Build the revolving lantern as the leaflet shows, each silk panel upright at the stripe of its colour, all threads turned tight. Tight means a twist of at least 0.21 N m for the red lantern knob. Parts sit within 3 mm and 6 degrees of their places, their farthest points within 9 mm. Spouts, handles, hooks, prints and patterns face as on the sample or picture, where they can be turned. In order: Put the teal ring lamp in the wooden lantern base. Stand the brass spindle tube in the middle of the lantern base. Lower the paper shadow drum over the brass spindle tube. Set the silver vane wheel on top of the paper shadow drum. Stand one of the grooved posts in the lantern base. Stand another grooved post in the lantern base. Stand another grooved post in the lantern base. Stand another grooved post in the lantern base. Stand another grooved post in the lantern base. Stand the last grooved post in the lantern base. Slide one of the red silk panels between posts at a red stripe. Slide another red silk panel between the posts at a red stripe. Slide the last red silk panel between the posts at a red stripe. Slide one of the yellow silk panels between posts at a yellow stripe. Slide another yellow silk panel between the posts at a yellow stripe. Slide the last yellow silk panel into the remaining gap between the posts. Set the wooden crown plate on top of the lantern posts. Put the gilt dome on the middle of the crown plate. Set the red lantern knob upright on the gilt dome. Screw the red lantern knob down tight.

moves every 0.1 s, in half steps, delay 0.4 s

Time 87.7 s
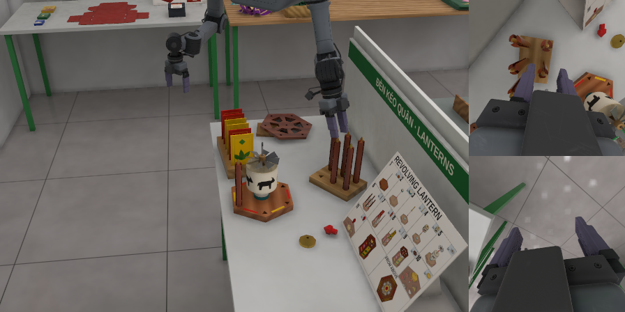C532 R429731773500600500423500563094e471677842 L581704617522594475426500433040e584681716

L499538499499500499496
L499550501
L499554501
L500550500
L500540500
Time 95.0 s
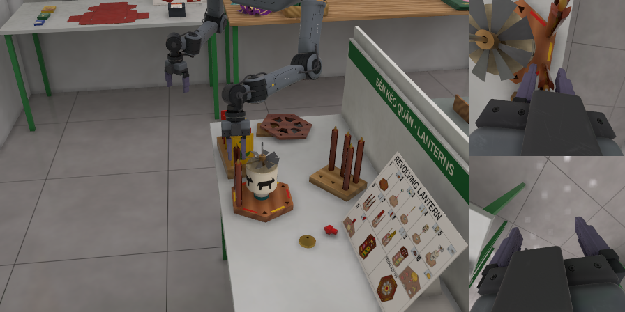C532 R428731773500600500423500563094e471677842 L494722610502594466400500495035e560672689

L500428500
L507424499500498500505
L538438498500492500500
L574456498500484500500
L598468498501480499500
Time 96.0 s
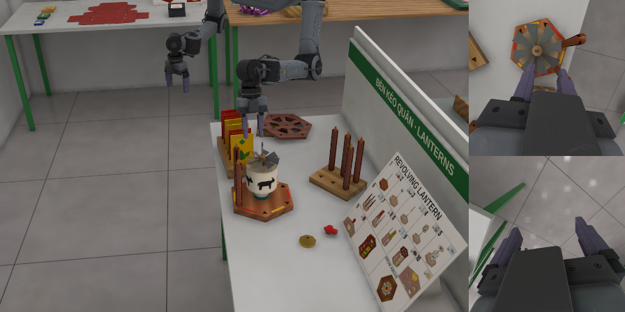C532 R429731773500600500423500563094e471677842 L511700609505594466401500483040e561675694

L606508495500478500500e537508523
L606510498501478499500e533506521
L606508498500478500500
L605508497500478500500
L603510498501478499500
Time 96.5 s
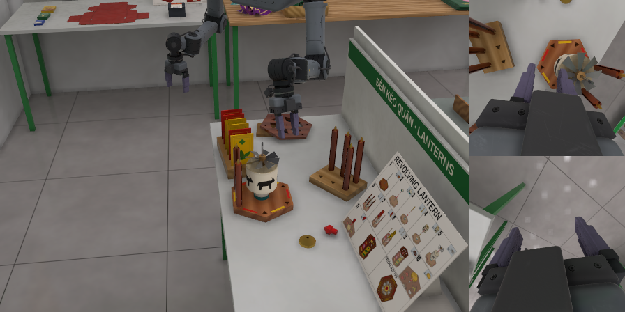C532 R428731773500600500423500563094e471677842 L537700609512594467406500465040e570678701

L603508498500478497500
L606508498499478499500
L601508498500480500500
L579506498500484500500
L554504500500488500500
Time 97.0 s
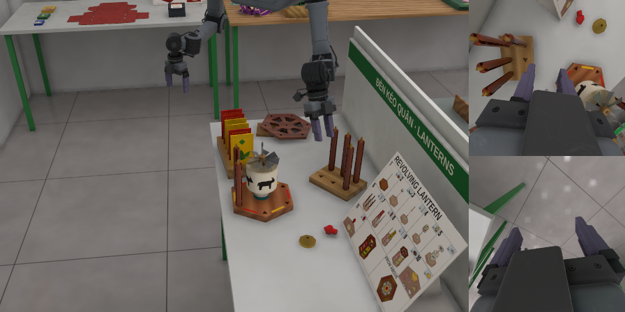C532 R428731773500600500423500563094e471677842 L569702608519594472417500444040e578679706

L528504501
hold
hold
L499498499
hold
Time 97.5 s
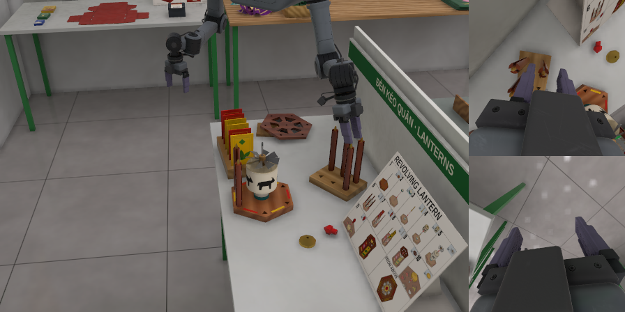C532 R429731773500600500423500563094e471677842 L591704608523594475427500432040e583679707

hold
L500518500
L500538500499498499496
L499550501
L500554500
L500548500
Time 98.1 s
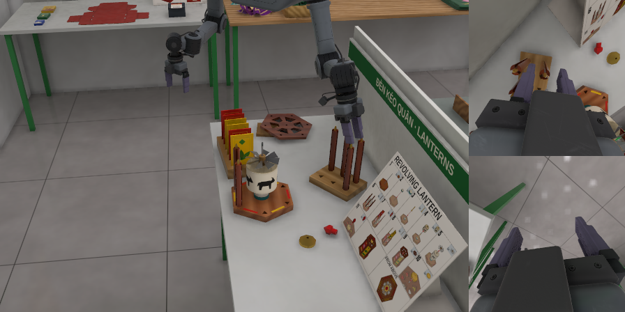C532 R429731773500600500423500563094e471677842 L591704607523594475426500432040e584679707

L500540500
L499530501
L500520500
L500510500
hold
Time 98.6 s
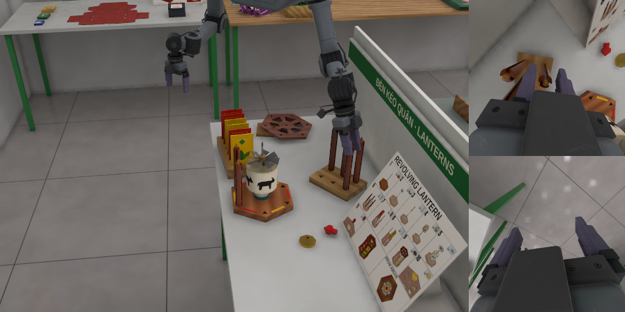C532 R428731773500600500423500563094e471677842 L591717607524594475427500431036e588678710

hold
L500500500500500500494
hold
hold
hold
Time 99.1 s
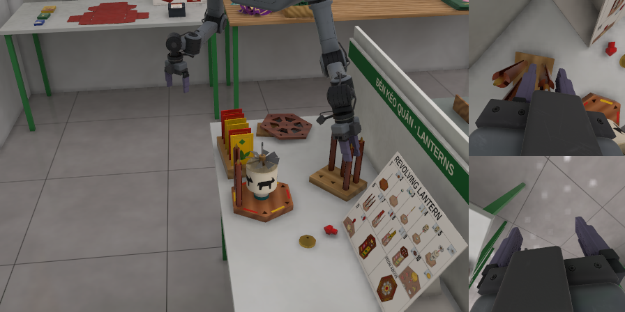C532 R428731773500600500423500563094e471677842 L591722607524594475427500432036e589678711

hold
L500500500500500500494
hold
L500500500500500500494
hold
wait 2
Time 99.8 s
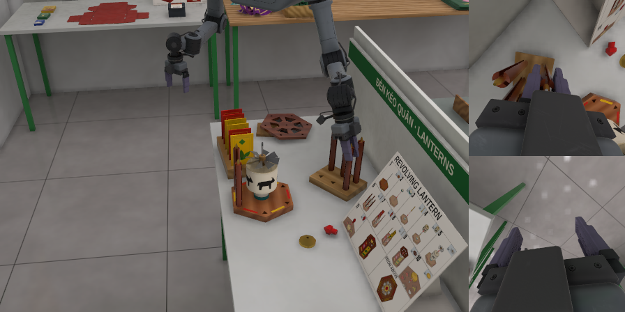C532 R428731773500600500423500563094e471677842 L591722607524594475427500432024e589678711

L500500500500500500494
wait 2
L500480500
L496460498500502500500
L476460489500506500500
L453474478500512500500
L428486468500518500500
L411496462500524500500
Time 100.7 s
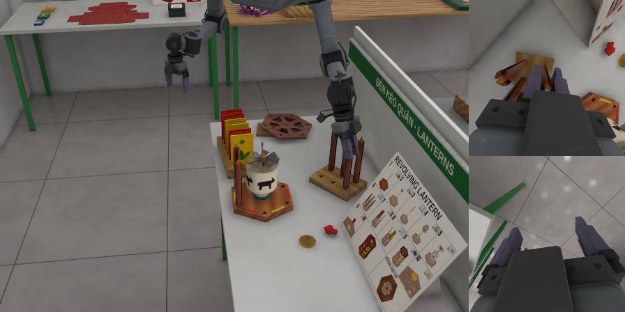C532 R428731773500600500423500563094e471677842 L591720608524594475427500432022e589678710

L406500459500526500500
L406500459500526500500
L403500458500526500500
L403500458500526500500
L404500460499526501500
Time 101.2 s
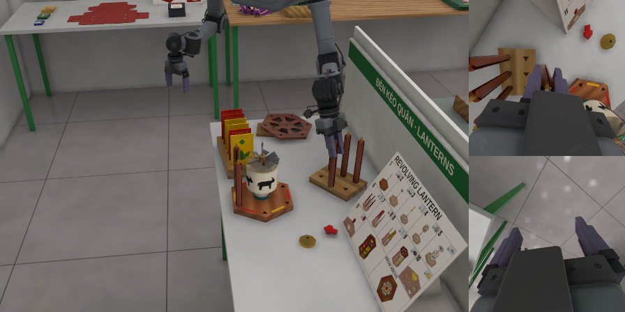C532 R428731773500600500423500563094e471677842 L574714600520594471417500444022e584677703

L404500460500526503500
L404500460501524501500
L403500458500524500500
L406500459499526501500
L411502462499526501500e460460450
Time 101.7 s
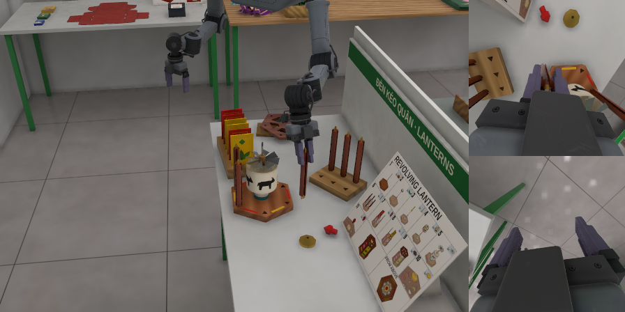C532 R428731773500600500423500563094e471677842 L547714588512594467406500467022e575673690

L429506470500520500500
L453506481500512500500
L476506492
L493502498499502501500
hold
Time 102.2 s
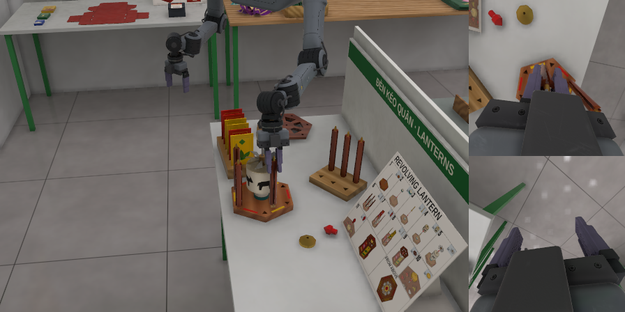C532 R428731773500600500423500563094e471677842 L521715578504594465401501490022e563664676

hold
L500502500
L501506501
L501510501503500500500
L500512500
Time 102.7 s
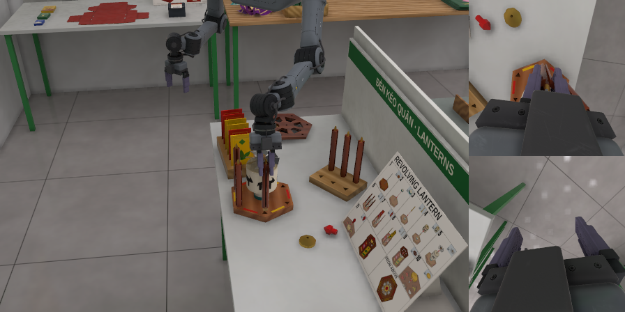C532 R429731773500600500423500563094e471677842 L517715576502594465400500493022e560660673

L499510499
L500510500
L500510500
L500510500
L501512501
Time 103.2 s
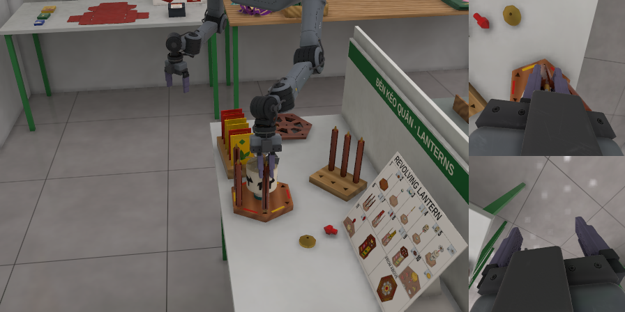C532 R428731773500600500423500563094e471677842 L517718576502594466400500493022e559660673

L501512501
L500512500
L500508500
hold
hold
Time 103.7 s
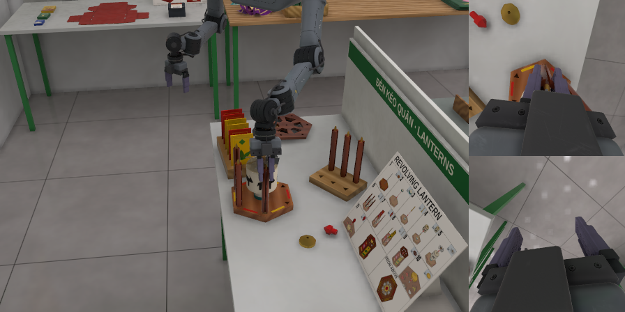C532 R428731773500600500423500563094e471677842 L517721576502594466400500493022e559660673

L500500500500500500513
hold
hold
hold
hold
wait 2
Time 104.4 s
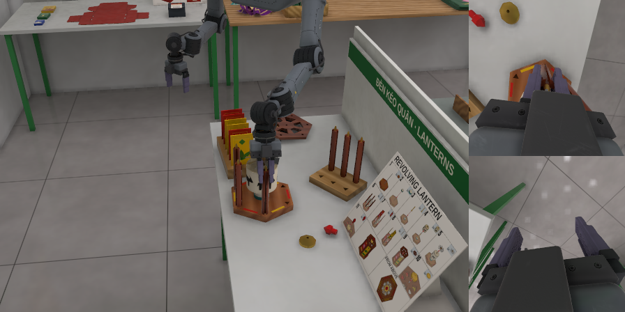C532 R428731773500600500423500563094e471677842 L517722576502594466400500493022e559660673

hold
L500476500
L500450500
L500434500
L504430504500500500505
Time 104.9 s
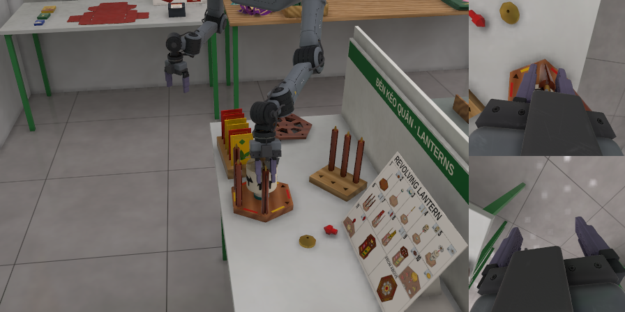C532 R428731773500600500423500563094e471677842 L517722576502594466400500493035e559660673

L523446522500494500500
L547468543501486499500
L565488560501482499500
L570496566500478500500
L573500569500478500500
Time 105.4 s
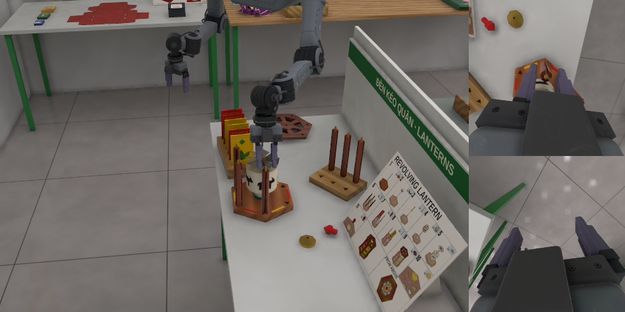C532 R428731773500600500423500563094e471677842 L517707577502594465400499493035e559661674

L575502567501478499500
L575502567501478499500
L573500569500478500500
L574500570500478500500
L573502569501478499500e527520565
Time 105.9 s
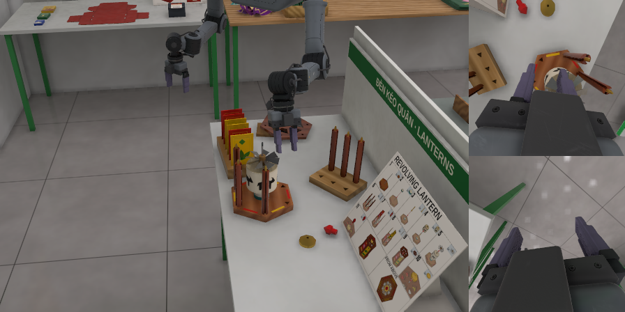C532 R428731773500600500423500563094e471677842 L536704594508594467403500475040e567673689

L572500567501478499500e524516565
L572500567500478500500e524512568
L573500569500478500500
L573500569501478499500
L572500567501478499500
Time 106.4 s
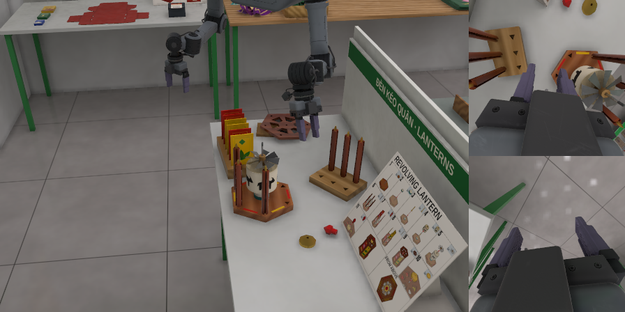C532 R429731773500600500423500563094e471677842 L556704612515594469411500455040e576680708

L568500563500478500500
L554504551500484500500
L537506534501490499500
L518502516501494499500
L506500503
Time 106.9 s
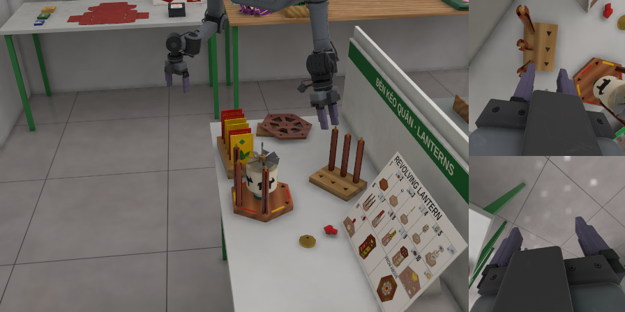C532 R428731773500600500423500563094e471677842 L577703631521594473422500437040e582682727

hold
hold
L499520501
L499538501500500500496
L500550503
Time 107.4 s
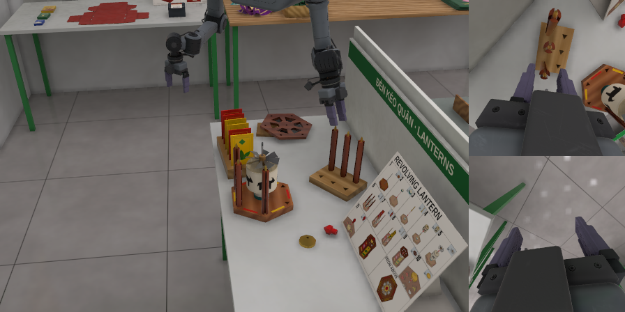C532 R428731773500600500423500563094e471677842 L583704638523594475427500432040e584682735

L500554500
L500548500
L500540500
L500530500
L500520500
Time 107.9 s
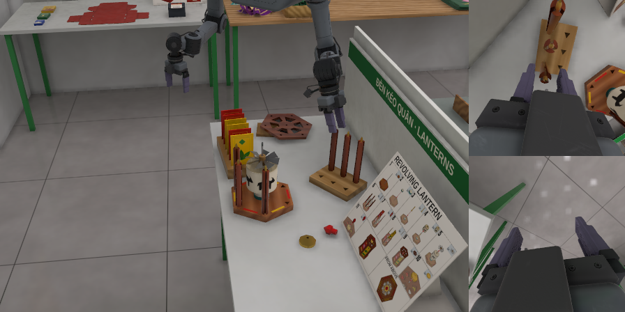C532 R428731773500600500423500563094e471677842 L583713638524594475427501432040e587681737

L500510500
hold
hold
L500500500500500500494
hold
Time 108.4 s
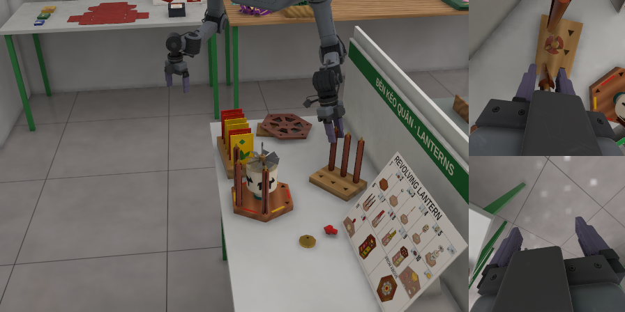C532 R428731773500600500423500563094e471677842 L583722638523594475427500432036e592679738

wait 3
L500500500500500500494
hold
L500500500500500500494
hold
hold
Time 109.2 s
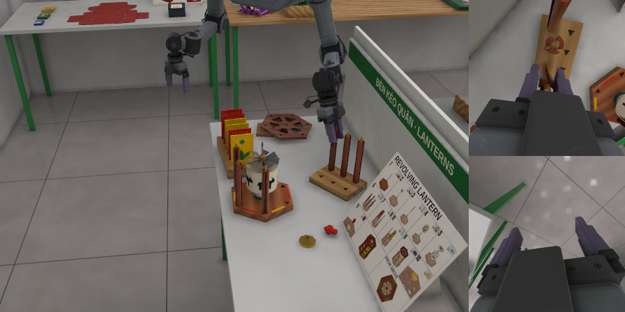C532 R428731773500600500423500563094e471677842 L583722638523594475427500432024e593679738

hold
L500500500500500500494
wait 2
L500482500
L500466500
L499462499
L497468500
L500482500
